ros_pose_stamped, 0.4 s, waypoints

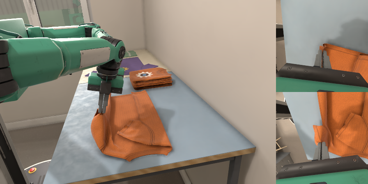R 444 -287 118, -27 3 -96, 96 -7 -27, 2. L 490 36 55, -28 2 -96, 96 -6 -28, 3. Base. Camera 461 -898 428, 17 90 -40, 97 -22 -9
right_pose: {position: {x: 0.4436, y: -0.2873, z: 0.1184}, orientation: {x: -0.726, y: -0.674, z: 0.091, w: 0.105}}
right_gripper: {position: 0.0018}
left_pose: {position: {x: 0.4897, y: 0.0359, z: 0.0548}, orientation: {x: -0.721, y: -0.678, z: 0.097, w: 0.104}}
left_gripper: {position: 0.0035}
base: {forward: 0.0000, left: 0.0000, turn_left: 0.000}

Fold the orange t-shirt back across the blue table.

right_pose: {position: {x: 0.4905, y: -0.2916, z: 0.1259}, orientation: {x: -0.720, y: -0.668, z: 0.124, w: 0.138}}
right_gripper: {position: 0.0038}
left_pose: {position: {x: 0.5109, y: 0.0355, z: 0.0591}, orientation: {x: -0.715, y: -0.673, z: 0.127, w: 0.138}}
left_gripper: {position: 0.0024}
